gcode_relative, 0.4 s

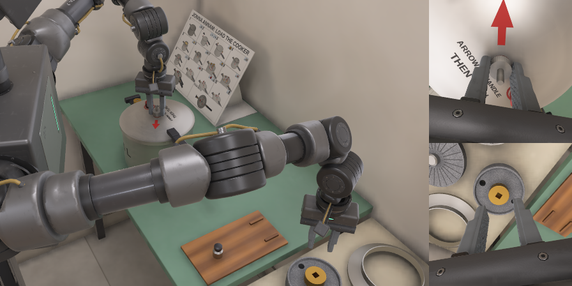R 679 -220 198, 0 0 -100, -91 41 0, 32. L 381 368 185, 0 0 -100, -93 37 0, 25. Base. Camera 291 -803 988, 18 76 -62, 98 -20 3

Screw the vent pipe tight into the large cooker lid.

T2 G91 G1 X0.0 Y0.0 Z0.0 A0.0 B0.0 C-6.0 S39.9
